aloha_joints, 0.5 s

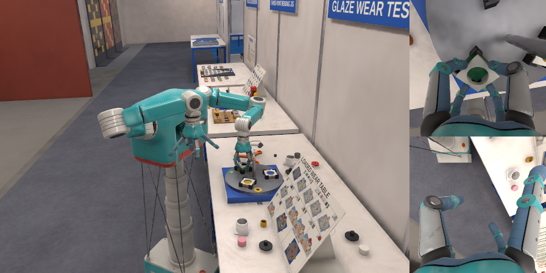R joints 107 91 -80 121 -61 96 -82, 343 -329 333, 0 0 -100, 70 -71 0, 65, tips 0 -39 120, 95 0 110, 0 39 120, -95 0 110. L joints 73 37 -72 112 -101 90 60, 373 93 96, 0 0 -100, 88 -48 0, 51, tips 0 33 123, 33 0 122, 0 -32 122, -32 0 122. Torso joints 490. Base. Camera 978 -1340 897, -46 80 -38, 87 49 -4
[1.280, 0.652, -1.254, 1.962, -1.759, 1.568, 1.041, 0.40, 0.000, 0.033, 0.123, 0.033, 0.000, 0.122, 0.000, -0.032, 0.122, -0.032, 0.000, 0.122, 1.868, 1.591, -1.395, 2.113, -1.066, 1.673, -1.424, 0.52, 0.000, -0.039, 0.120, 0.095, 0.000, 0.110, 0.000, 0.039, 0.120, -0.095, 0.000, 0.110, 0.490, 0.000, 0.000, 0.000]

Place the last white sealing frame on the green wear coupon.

[1.250, 0.653, -1.277, 1.962, -1.795, 1.546, 1.037, 0.29, 0.000, 0.023, 0.120, 0.017, 0.000, 0.118, 0.000, -0.017, 0.118, -0.017, 0.000, 0.118, 1.868, 1.590, -1.394, 2.113, -1.066, 1.673, -1.423, 0.52, 0.000, -0.039, 0.120, 0.096, 0.000, 0.108, 0.000, 0.040, 0.120, -0.097, 0.000, 0.107, 0.490, 0.000, 0.000, 0.000]
